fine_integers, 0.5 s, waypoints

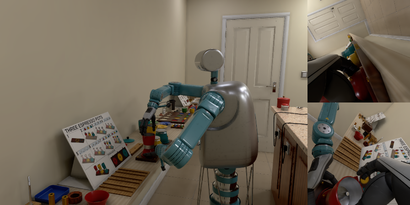R 438 79 162, 0 -1 -100, 28 96 -1, 87, tips 15 -5 124, 24 98 126, 7 98 125. L 433 84 40, 89 -29 -34, 27 96 -9, 65, tips 15 -7 125, 24 -89 125, 6 -85 125. Base. Camera -18 1403 551, 30 -94 -16, -95 -31 0
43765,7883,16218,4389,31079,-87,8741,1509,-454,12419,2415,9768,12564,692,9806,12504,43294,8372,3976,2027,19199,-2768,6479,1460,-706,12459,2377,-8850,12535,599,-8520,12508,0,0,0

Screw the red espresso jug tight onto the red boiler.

43909,7997,16256,-10001,29730,-18,8738,1532,-460,12417,2415,9753,12568,693,9827,12503,43296,8371,3957,2023,19212,-2771,4993,1885,-4823,11554,2201,-6708,12349,541,-6586,12018,-3,0,-1
